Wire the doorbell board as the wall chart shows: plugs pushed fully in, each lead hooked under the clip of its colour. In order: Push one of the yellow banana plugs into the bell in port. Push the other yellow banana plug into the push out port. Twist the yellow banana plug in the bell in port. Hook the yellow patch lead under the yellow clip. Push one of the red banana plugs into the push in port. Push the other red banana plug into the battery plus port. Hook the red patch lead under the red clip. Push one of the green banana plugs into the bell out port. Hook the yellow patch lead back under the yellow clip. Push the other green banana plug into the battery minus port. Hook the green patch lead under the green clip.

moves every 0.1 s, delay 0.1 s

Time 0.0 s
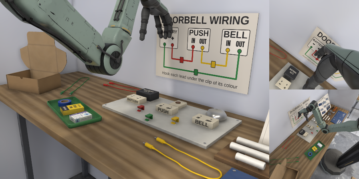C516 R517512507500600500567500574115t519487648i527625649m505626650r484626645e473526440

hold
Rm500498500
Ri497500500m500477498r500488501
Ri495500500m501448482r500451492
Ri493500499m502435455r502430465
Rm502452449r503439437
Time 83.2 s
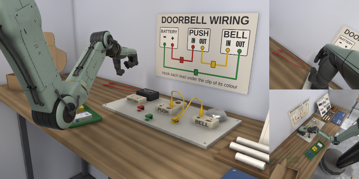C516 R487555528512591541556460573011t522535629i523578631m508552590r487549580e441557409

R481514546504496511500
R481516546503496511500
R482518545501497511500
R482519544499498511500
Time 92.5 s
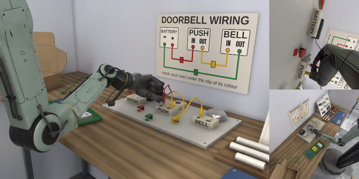C516 R529572478587541473530497595000t523542629i525566631m508554576r487551567e435562388

R500503500t502515493i503486491
R499505499i502485490
R499506499t502516492i501484490
R500505500t504516492
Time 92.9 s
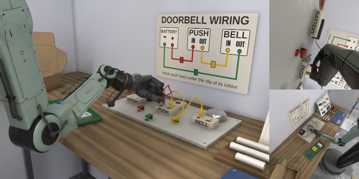C516 R528573478587541473531497595000t521542629i525566632m508554576r487551567e435562388

hold
hold
R500503499
hold
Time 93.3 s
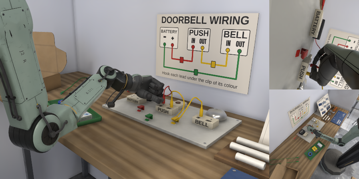C516 R529573478587541473531497595000t522543629i526566632m508554576r487551567e435562387

hold
R500502500t502508496i501491495
R500501499t501500500i500499500
R501500498504499503500t500499500i500501500
R503500497509498505500
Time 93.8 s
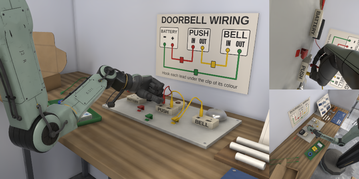C516 R529573478587542474530497595000t522542629i526566632m508554576r487551567e435563387

R504499496511498506500t500498500i500502500
R504499496510499506500i500502500
R503499497506500503500t500494500i500506500m500500501r500500501
Rt500494500i499509499m500499506r500498506
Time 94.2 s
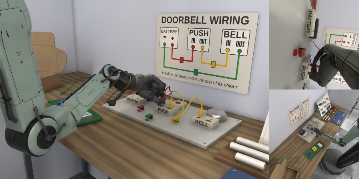C516 R530574477584552482529485595002t522540629i526569632m508554576r487551567e434563384

Rt500496500i498509499m500500507r500497508
Rt500503500i498497499m500499512r500497511
Rt500505500i499495500
hold
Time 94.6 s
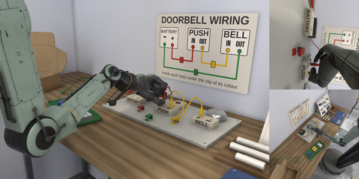C516 R530573477584552483529485594010t522536629i524577631m508553584r487548575e434563384

Rt500504500
Ri500500499
hold
Rt500503499
Rt500504500
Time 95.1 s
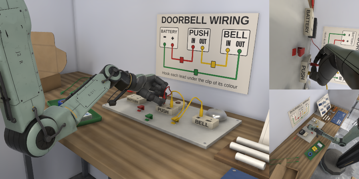C516 R530573477584552483529485594001t522542629i524572631m508552589r487548580e434563384

hold
Rt501503498i501496498
Rt501511493i502488494m500500497r500501497
Rt503518488i504481489m500499496r500500496
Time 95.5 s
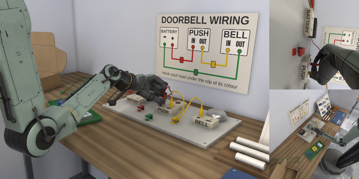C516 R530573477584552483529485594000t522545629i524573630m508552589r487548580e434563384

Rt503520487i504480488
R500503500t503520488i504481489m500500496r500500497
R500507499m500500496r500500497
R500510499m500500496r500500497
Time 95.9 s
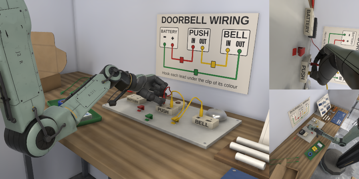C516 R530574477584552483529484594000t522546628i525570629m508552585r487548575e434563384

R500512499500500501500m500500496r500501497
R500513498m500500496r500501497
R501514498
R501512498m500501497r500501497
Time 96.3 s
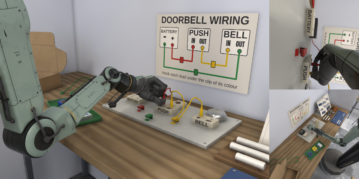C516 R530575477584552483529483594000t520546627i525570629m508552580r487549572e434563383

hold
hold
R501503500m500501499r500501498
R500498501
